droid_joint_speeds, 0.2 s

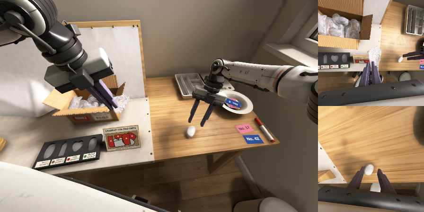R joints 92 5 -123 45 -45 84 30, 509 -69 55, -37 13 -92, -2 -99 -14, 49. L joints 106 69 -83 131 -77 92 99, 362 239 244, 18 -12 -97, 55 -81 21, 5. Torso joints 304. Base. Head 15 48. Camera 146 21 530, 65 17 -74, 26 -97 0

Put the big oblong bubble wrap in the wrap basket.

[0.14, 0.84, 0.19, 0.93, 0.01, -0.62, -0.25, 0.64, 0.08, 0.88, 0.18, 0.06, 0.08, 0.48, -0.40, 1.00, 0.000, 0.000, 0.000, 0.00, 0.00, 0.00]
